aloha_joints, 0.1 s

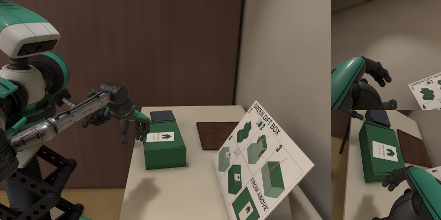R joints 101 64 -83 117 98 -65 -5, 474 -141 183, -4 -7 -100, 52 85 -8, 60, tips 15 9 125, 24 85 125, 7 84 125, -10 40 66, -22 39 59. L joints -15 50 -23 136 69 39 -39, 439 124 173, 90 -39 -18, -20 -3 -98, 33, tips 15 -23 124, 24 -71 125, 6 -70 125, -10 -40 66, -22 -39 59. Torso joints 216. Base. Camera 582 -920 626, 0 92 -39, 100 -1 -1
[-0.264, 0.869, -0.399, 2.369, 1.196, 0.681, -0.688, 0.34, 0.015, -0.023, 0.124, 0.024, -0.071, 0.125, 0.006, -0.070, 0.125, -0.010, -0.040, 0.066, -0.022, -0.039, 0.059, 1.771, 1.109, -1.445, 2.044, 1.703, -1.138, -0.089, 0.63, 0.015, 0.009, 0.125, 0.024, 0.085, 0.125, 0.007, 0.084, 0.125, -0.010, 0.040, 0.066, -0.022, 0.039, 0.059, 0.216, 0.000, 0.000, 0.000]

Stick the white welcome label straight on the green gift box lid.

done
